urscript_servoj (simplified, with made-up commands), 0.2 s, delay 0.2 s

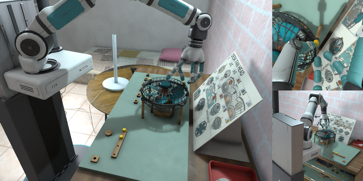R joints -31 48 68 -10 73 54, 627 293 159, -4 -21 -98, 94 -33 3, 28, tips 0 -22 147, 112 -37 129, 13 18 146, -13 17 146, -113 -36 129. Torso joints 674. Base. Camera 731 -505 567, -35 78 -52, 91 41 0
servoj([-0.5374, 0.8424, 1.1786, -0.1666, 1.2680, 0.9416])
rq_move(210)
set_thumb([0.000, -0.022, 0.147])
set_index([0.112, -0.037, 0.129])
set_middle([0.013, 0.018, 0.146])
set_ring([-0.013, 0.017, 0.146])
set_little([-0.113, -0.036, 0.129])
set_torso([0.674])
set_base([0.000, 0.000, 0.0000])

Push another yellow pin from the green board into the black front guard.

servoj([-0.5286, 0.8750, 1.1579, -0.1691, 1.2557, 0.9352])
rq_move(211)
set_index([0.112, -0.036, 0.129])
set_ring([-0.013, 0.018, 0.146])
set_base([0.000, 0.000, 0.0003])
